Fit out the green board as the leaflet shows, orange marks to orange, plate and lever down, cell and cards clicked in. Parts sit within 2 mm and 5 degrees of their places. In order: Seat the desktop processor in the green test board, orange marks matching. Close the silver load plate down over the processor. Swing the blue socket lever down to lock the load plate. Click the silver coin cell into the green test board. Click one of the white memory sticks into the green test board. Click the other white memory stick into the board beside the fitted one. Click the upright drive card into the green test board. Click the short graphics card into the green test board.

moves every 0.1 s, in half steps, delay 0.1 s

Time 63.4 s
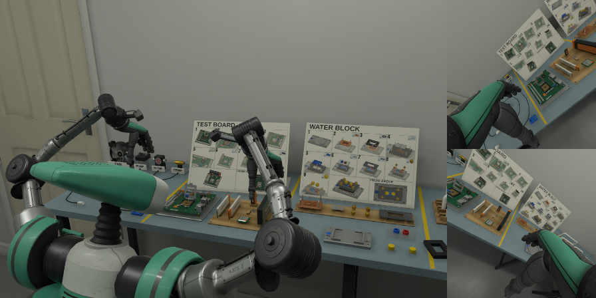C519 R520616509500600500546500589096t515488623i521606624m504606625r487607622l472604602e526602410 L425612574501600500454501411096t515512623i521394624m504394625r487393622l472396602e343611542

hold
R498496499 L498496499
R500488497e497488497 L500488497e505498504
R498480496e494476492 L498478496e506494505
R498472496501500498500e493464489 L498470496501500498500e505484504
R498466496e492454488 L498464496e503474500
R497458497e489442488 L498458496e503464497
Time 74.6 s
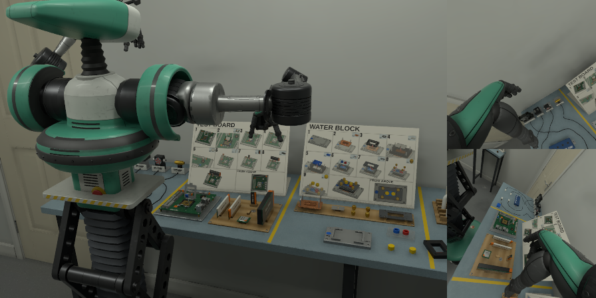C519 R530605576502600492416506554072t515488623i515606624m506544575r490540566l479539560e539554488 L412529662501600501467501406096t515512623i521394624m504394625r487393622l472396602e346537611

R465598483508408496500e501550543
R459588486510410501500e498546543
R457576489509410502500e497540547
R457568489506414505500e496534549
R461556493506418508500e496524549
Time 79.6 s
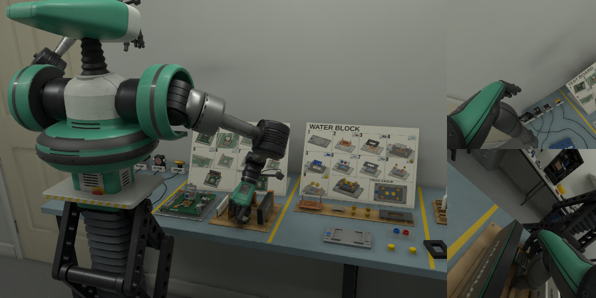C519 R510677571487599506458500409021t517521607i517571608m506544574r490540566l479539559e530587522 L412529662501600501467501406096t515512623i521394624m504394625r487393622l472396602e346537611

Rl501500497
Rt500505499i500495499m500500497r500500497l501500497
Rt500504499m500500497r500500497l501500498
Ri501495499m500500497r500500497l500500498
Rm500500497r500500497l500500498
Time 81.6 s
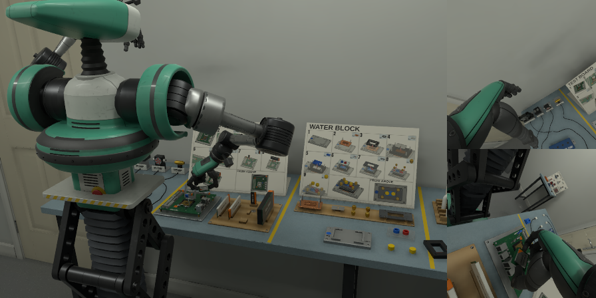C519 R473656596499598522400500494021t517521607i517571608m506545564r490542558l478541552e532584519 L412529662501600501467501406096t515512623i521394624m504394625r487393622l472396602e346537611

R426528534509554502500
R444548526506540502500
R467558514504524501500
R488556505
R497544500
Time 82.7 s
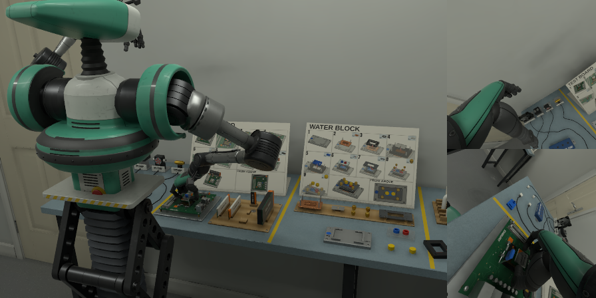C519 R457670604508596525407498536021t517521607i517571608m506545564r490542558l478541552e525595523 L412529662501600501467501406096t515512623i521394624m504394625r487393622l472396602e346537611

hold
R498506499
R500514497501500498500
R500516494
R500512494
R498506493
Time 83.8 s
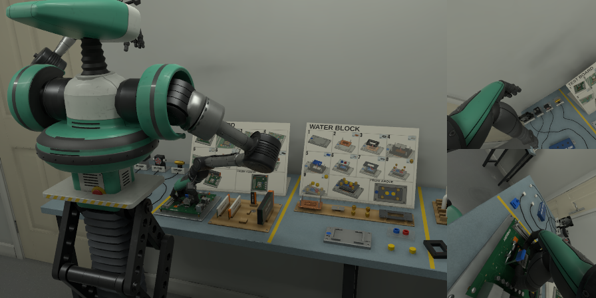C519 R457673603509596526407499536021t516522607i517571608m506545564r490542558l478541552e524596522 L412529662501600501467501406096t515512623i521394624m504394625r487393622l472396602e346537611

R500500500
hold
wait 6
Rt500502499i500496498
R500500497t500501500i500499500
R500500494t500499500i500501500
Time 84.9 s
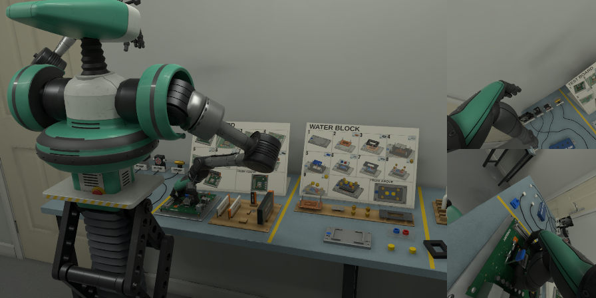C519 R457673603509596525407499536021t516522607i517571608m506545564r490542558l478541552e524596523 L412529662501600501467501406096t515512623i521394624m504394625r487393622l472396602e346537611

Rt500498500i500502500
Rt500497500i500502500
Ri500502500
Rt501498500
hold
R500494500i500501500m500500502r500500501l500500501
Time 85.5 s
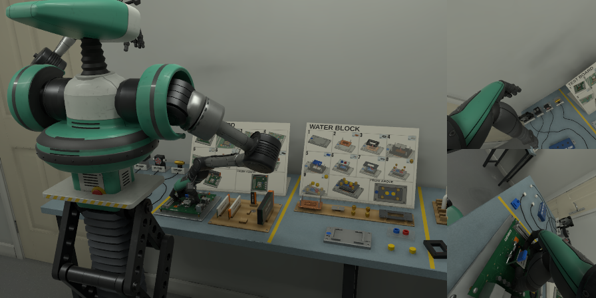C519 R457673602509596525407499536026t516519607i517574608m506545564r490542558l478541552e524596522 L412529662501600501467501406096t515512623i521394624m504394625r487393622l472396602e346537611

R500470503t500501500m500499505r500499504
R502448504m500500506r500499504l501498505
R504440508494500500500m500500506r500500504l501498505
R507444511490500502500m500499505r500501503l500500503
R508456512490500502500r500500502l500500502
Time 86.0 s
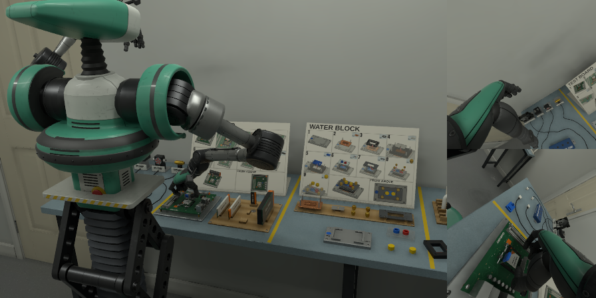C519 R457665603509597524407499536026t516519607i517575608m506544570r490541562l479539556e526593522 L412529662501600501467501406096t515512623i521394624m504394625r487393622l472396602e346537611

R507468511493500502500r500500502l500500502
Rm500500501
hold
R498500499r500499501
hold
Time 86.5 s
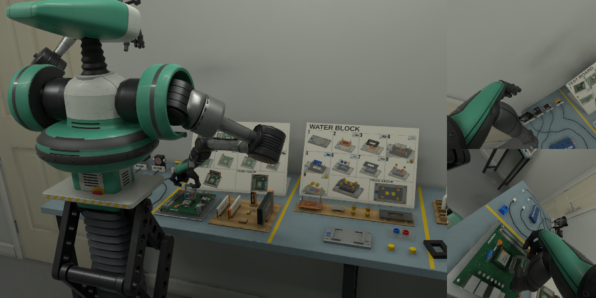C519 R458658605507598519407500536025t516519607i517575608m506543574r490541565l478539559e527591524 L412529662501600501467501406096t515512623i521394624m504394625r487393622l472396602e346537611

hold
R502498504497500500500i499499500
R513492524485500506500t501504500i500495500
R525486548472500508500
R529486559471500509500i501495500
R525494558479500509500i501495500
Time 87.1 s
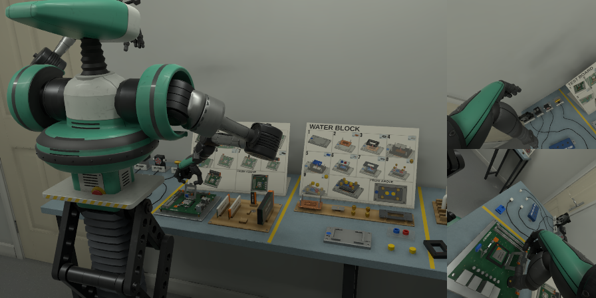C519 R461656610503600507407501536019t517522607i517570608m506543574r490540566l478539559e526590529 L412529661501600501467501406096t515512623i521394624m504394625r487393622l472396602e345537611

R516510543489500504500t500502500i501495500
R511524525t500503500i500495500
R504532508500500500500t500504500i500495500
R501532498t500504500i500495500
R500520497t501504500i501495500
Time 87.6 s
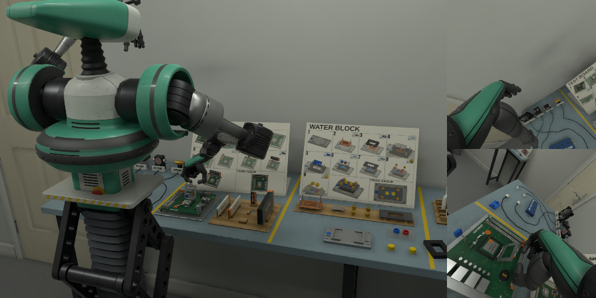C519 R464661618500600499406500535012t517527607i518563608m506543574r490540566l478539559e520592538 L412529662501600501467501406096t515512623i521394624m504394625r487393622l472396602e346537611

Rt501504500i501494500
Rt500504500
Rt500504500
Rt500504499
R496496489t500504499
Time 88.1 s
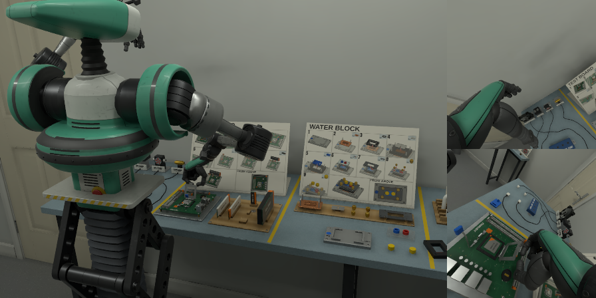C519 R464662618500600500407500535002t517533607i519557608m506543574r490540566l478539559e519593538 L412529662501600501467501406096t515512623i521394624m504394625r487393622l472396602e346537611

R491490474t500504500
R487488460t500500499i500498498
R485490456t501503498i501495497m500500498r500501498l501500499
R485498456t500499500i500500499m500500501r500501500l500500501e518492476
R484506457t500502499i500498499m500500499r500500499l501500500
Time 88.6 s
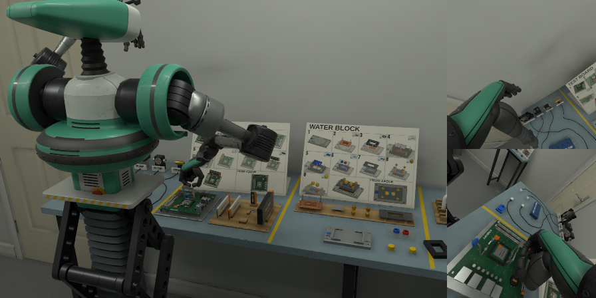C519 R461660610500600500407500536000t518537605i519554606m506543573r490541565l479539559e522592533 L412529662501600501467501406096t515512623i521394624m504394625r487393622l472396602e346537611

R482512459t499500501i499503501m500500501r500500501l500500501
R484520460
R489524467t500500501i500502501r500500501
R492524475i500501501
R493520484
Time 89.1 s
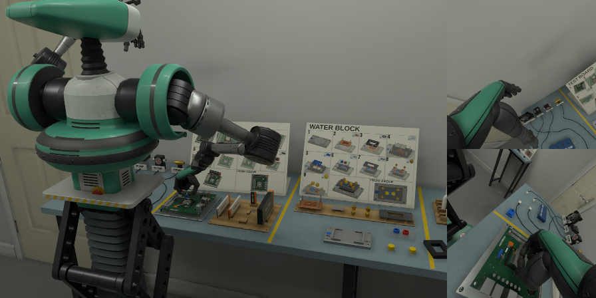C519 R458665600500600500407500536000t517537606i519556607m506543574r490541566l479539560e525593527 L412529662501600501467501406096t515512623i521394624m504394625r487393622l472396602e345537611

R495518488
R496516492
R498512493
R498510496
R498512496
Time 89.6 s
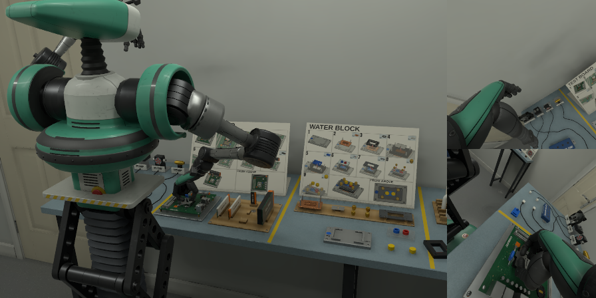C519 R457669597500600500407500536000t517537606i519557608m506543574r490541566l479539560e524594526 L412529662501600501467501406096t515512623i521394624m504394625r487393622l472396602e345537611

R498510496
hold
hold
R500472500
R500442500
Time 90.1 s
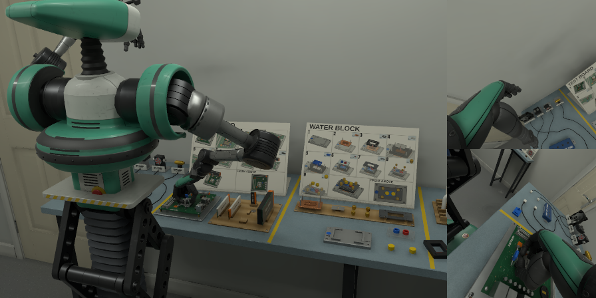C519 R456671597500600499407500536000t517537606i519557608m506543574r490541566l479539560e524595526 L412529662501600501467501406096t515512623i521394624m504394625r487393622l472396602e345537611

R500416497500498500500
R500412484500494500500
R496432455500486500500
R495466428500476500500e526472469
R496508431499476502500
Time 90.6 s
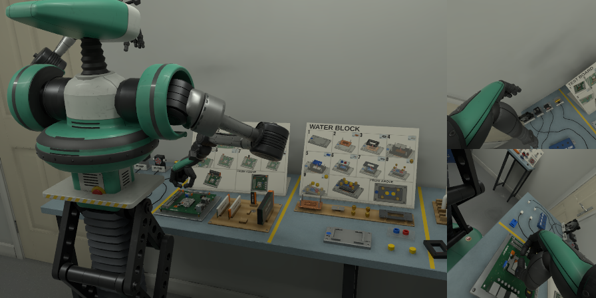C519 R456652590500600500404500529000t517537606i519557608m506543574r490541566l479539560e529588522 L412529662501600501467501406096t515512623i521394624m504394625r487393622l472396602e345537611

R499536455499484502500
R498548477
R501542496
R502526501
R500508500500498500500
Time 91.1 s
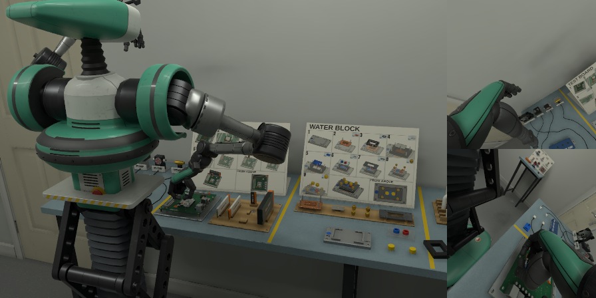C519 R456661582500600500402500520000t518537606i519557608m506543574r490541566l479539560e530588518 L412529662501600501467501406096t515512623i521394624m504394625r487393622l472396602e346537611

hold
hold
R507492519
R515486539
R517486548
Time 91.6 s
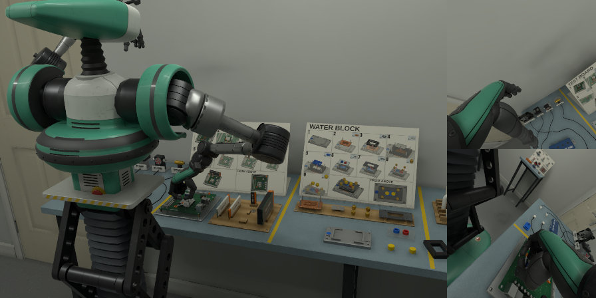C519 R457660585500600500402500519000t518537606i519557608m506543574r490541566l479539560e530589519 L412529661501600501467501406096t515512623i521394624m504394625r487393622l472396602e346537611

R517492551
R518502550
R517508548
R517518545
R515524539
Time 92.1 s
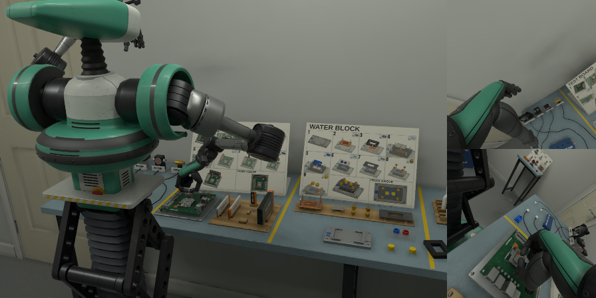C519 R461660597499600500402499519000t518537606i519557608m506543574r490541566l479539560e527590526 L412529662501600501467501406096t515512623i521394624m504394625r487393622l472396602e346537611

R511524527
R507520519
R505518512
R502514510
R504514508
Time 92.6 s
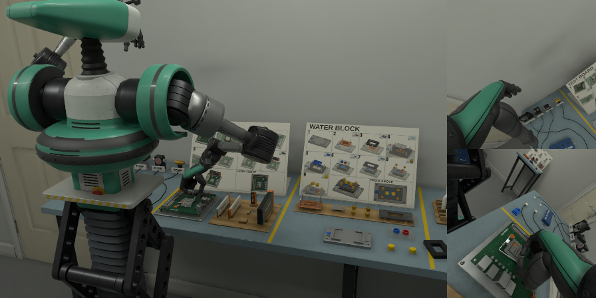C519 R464665604499600500402499519000t518537606i519557608m506543574r490541566l479539560e523593531 L412529662501600501467501406096t515512623i521394624m504394625r487393622l472396602e346537611

R502514507
R502512504
R502510504
R502512504
R502512504
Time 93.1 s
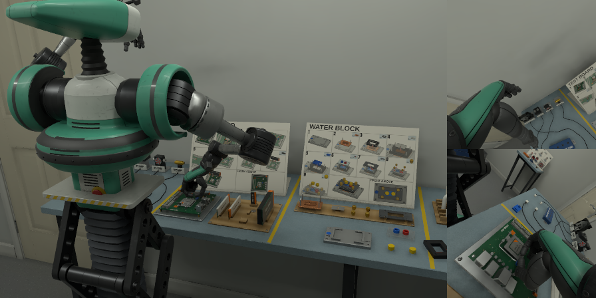C519 R464669605499600500402500519000t518537606i519557608m506543574r490541566l479539560e521594532 L412529662501600501467501406096t515512623i521394624m504394625r487393622l472396602e346537611

hold
hold
hold
R510474498501506498500t500492502i499506500e519482493
R526452494501516498500t500488503i499508500e536468476
R561460484504536498500t500491501i499507500
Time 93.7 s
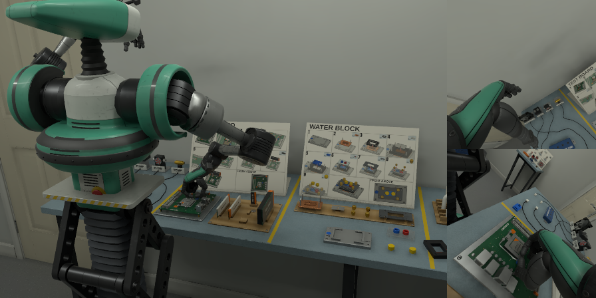C519 R465668606500600500402500520000t518536606i519558608m506543574r490541566l479539560e522594532 L412529662501600501467501406096t515512623i521394624m504394625r487393622l472396602e346537611

R593482474507554498500t500497499
R609496467507562498500t500501498
R612498467507562495500
R611500468507562495500
R608500471507564495500
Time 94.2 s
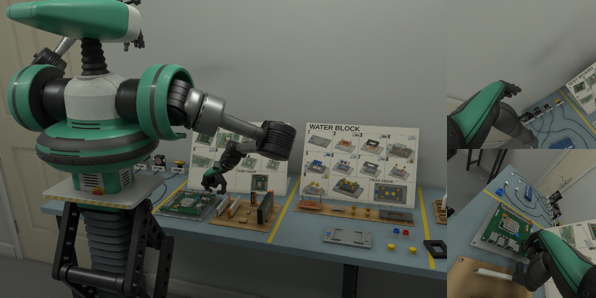C519 R488663599504600504421500561010t518529606i518565608m506543574r490541566l479539560e534584512 L412529661501600501467501406096t515512623i521394624m504394625r487393622l472396602e346537611

R604500470505562494500
R598500471502558494500
R584498475502550494500
R569500480504540495500
R546504489503526497500
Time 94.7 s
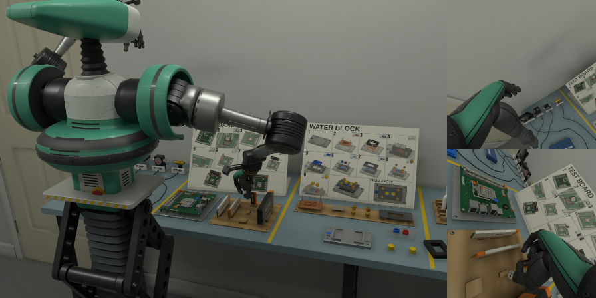C519 R514663591511599504462500593010t518529606i518565608m506543574r490541566l479539560e538574497 L412529662501600501467501406096t515512623i521394624m504394625r487393622l472396602e346537611

R526510494501516498500
R511508496
hold
hold
hold
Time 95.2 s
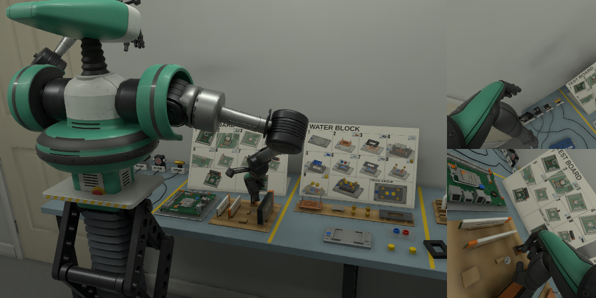C519 R521664589513599504475499597010t518529606i518565608m506543574r490541566l479539560e538573494 L412529662501600501467501406096t515512623i521394624m504394625r487393622l472396602e346537611

hold
R499522502
R499544502497502500500
R499550502
R500540500
R500532497
